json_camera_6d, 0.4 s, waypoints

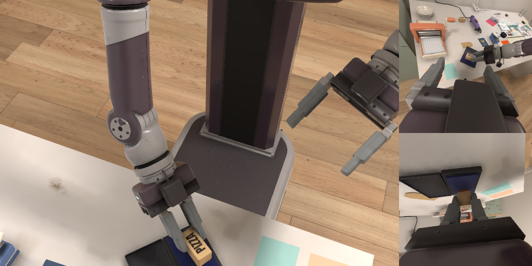R -17 178 797, 40 89 22, 82 -46 35, 27. L 176 14 678, -69 72 7, -66 -66 37, 94. Camera 796, 0 -61 -79
{"right": {"position": [-0.017, 0.178, 0.797], "rotation": [-0.412, -0.038, 0.910, 0.816, -0.459, 0.351], "gripper": 0.027}, "left": {"position": [0.176, 0.014, 0.678], "rotation": [-0.316, -0.209, -0.926, -0.656, -0.657, 0.372], "gripper": 0.094}}

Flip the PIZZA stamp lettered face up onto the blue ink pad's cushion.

{"right": {"position": [-0.019, 0.181, 0.802], "rotation": [-0.413, -0.032, 0.910, 0.816, -0.457, 0.354], "gripper": 0.018}, "left": {"position": [0.176, 0.014, 0.678], "rotation": [-0.316, -0.209, -0.925, -0.656, -0.656, 0.373], "gripper": 0.094}}
